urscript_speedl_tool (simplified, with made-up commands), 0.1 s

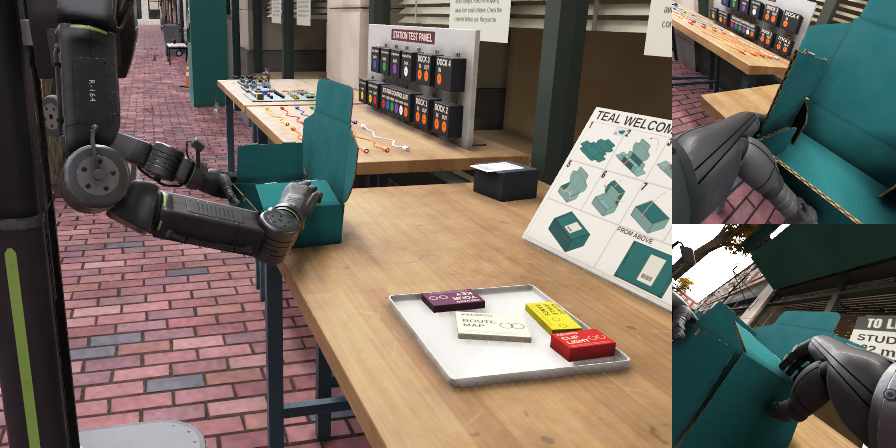R -68 361 1292, 13 52 85, 22 -85 48, 40, tips 5 13 103, 17 65 105, 3 66 105, -10 62 102, -23 63 91. L -178 389 1467, 78 50 -38, -39 -8 -92, 81, tips 12 18 99, 17 -97 99, 3 -98 100, -11 -99 97, -24 -96 80. Base. Camera 1236, 0 29 96, 100 -1 0

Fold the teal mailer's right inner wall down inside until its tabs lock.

right: speedl(in_tool([0.014, 0.003, 0.012, 0.31, 0.35, -0.49]), a=5)
right: rq_move(174)
right: set_thumb([-0.001, -0.010, -0.001])
right: set_index([0.000, 0.000, 0.000])
right: set_middle([0.000, 0.000, 0.000])
right: set_ring([0.000, 0.000, 0.000])
right: set_little([0.000, 0.000, 0.000])
left: speedl(in_tool([0.000, 0.000, 0.000, 0.00, 0.00, 0.00]), a=5)
left: rq_move(0)
left: set_thumb([0.000, 0.000, 0.000])
left: set_index([-0.001, -0.010, 0.003])
left: set_middle([0.000, 0.000, 0.000])
left: set_ring([0.000, 0.000, 0.000])
left: set_little([0.000, 0.000, 0.000])
set_base([0.000, 0.000, 0.00])
